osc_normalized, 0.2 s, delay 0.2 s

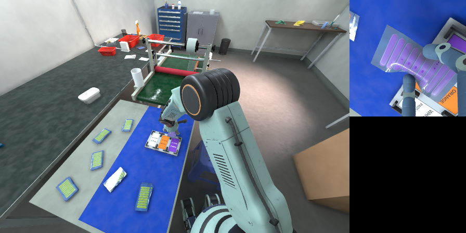R 508 151 43, 30 -15 -94, -85 41 -34, 98, tips 0 -112 126, 27 15 147, -23 16 145. Base. Head -7 50. Camera 51 200 734, 64 -8 -77, -13 -99 0

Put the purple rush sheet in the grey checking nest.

[-0.160, 0.008, -0.049, 0.004, 0.007, -0.011, -0.32, 0.000, 0.000, 0.000, 0.000, 0.000, 0.000, 0.000, 0.000, 0.000, 0.000, 0.000, 0.000, 0.000, 0.000]
